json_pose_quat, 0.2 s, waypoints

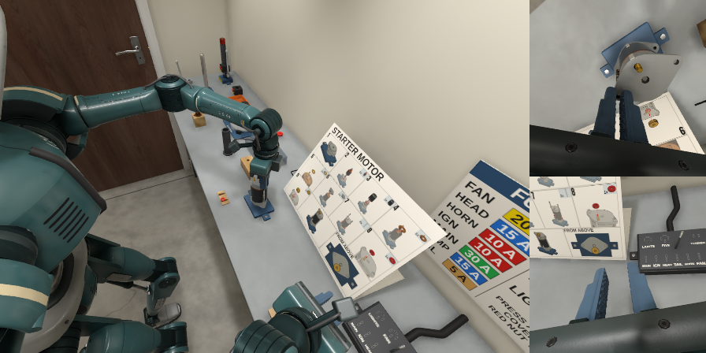R 533 -331 198, 75 19 -64, 24 -97 -1, 24. L 545 41 147, 1 0 -100, 67 74 0, 7. Base. Camera 352 -404 673, 28 64 -71, 93 -37 3
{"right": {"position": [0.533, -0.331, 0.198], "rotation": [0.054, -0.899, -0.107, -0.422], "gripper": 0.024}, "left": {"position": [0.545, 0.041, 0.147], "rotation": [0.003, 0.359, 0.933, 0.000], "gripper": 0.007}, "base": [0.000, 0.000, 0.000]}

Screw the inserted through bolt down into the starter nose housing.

{"right": {"position": [0.534, -0.331, 0.197], "rotation": [0.051, -0.900, -0.109, -0.420]}, "left": {"rotation": [0.003, 0.349, 0.937, 0.000], "gripper": 0.012}}
